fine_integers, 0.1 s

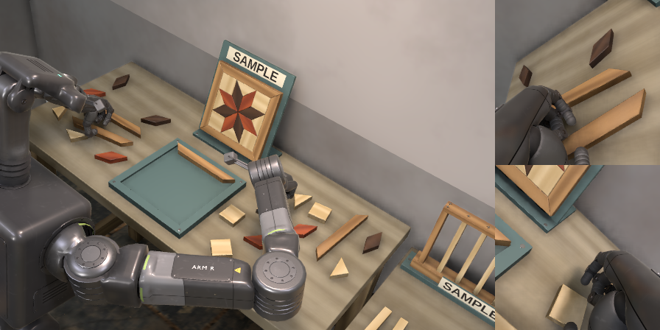R 577 -254 32, -1 4 -100, 99 17 0, 33, tips 15 14 109, 16 80 111, 6 44 74, -10 40 66, -21 39 59. L 474 271 16, 1 -4 -100, -98 -22 0, 17, tips 17 -24 107, 17 -70 108, 6 -43 74, -10 -40 66, -21 -39 59. Base. Camera -311 -770 1074, 62 41 -67, 63 -77 10
57716,-25424,3157,-20022,-23812,-323,3314,1525,1361,10924,1558,7995,11053,600,4357,7409,-966,4023,6628,-2134,3910,5948,47425,27119,1649,24341,-19472,456,1734,1674,-2408,10660,1682,-6982,10804,618,-4302,7387,-983,-4040,6623,-2144,-3895,5926,0,0,0

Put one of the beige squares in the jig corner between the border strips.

57706,-25417,3166,-20023,-23809,-326,3335,1530,1387,10869,1559,8011,11057,600,4288,7410,-974,4097,6624,-2098,3841,5949,47504,27030,632,24342,-19462,467,1766,1645,-2402,10664,1654,-6985,10795,620,-4303,7398,-989,-4037,6535,-2153,-3899,5977,-7,-2,0
